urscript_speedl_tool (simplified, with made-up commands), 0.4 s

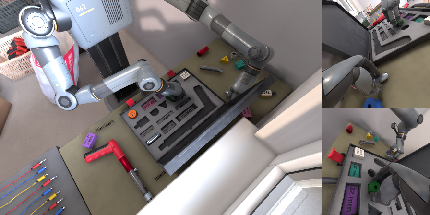R 7 725 427, 0 100 0, 99 0 15, 29, tips 16 24 123, 26 70 125, 6 70 124, -14 43 57. L 298 741 437, 0 100 0, 60 0 80, 22, tips 17 -27 124, 25 -67 125, 6 -66 125, -13 -40 67. Base. Camera 758, -6 89 45, 100 7 0

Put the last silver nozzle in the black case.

right: speedl(in_tool([0.000, 0.000, 0.000, 0.00, 0.00, 0.00]), a=5)
right: rq_move(217)
right: set_thumb([0.000, 0.000, 0.000])
right: set_index([0.000, 0.000, 0.000])
right: set_middle([0.000, 0.000, 0.000])
right: set_ring([0.000, 0.000, 0.000])
left: speedl(in_tool([0.002, 0.000, 0.005, 0.00, 0.00, 0.00]), a=5)
left: rq_move(251)
left: set_thumb([0.000, -0.002, -0.002])
left: set_index([-0.002, 0.016, 0.000])
left: set_middle([0.000, 0.004, -0.002])
left: set_ring([0.000, 0.000, 0.000])
set_base([0.000, 0.000, 0.000])
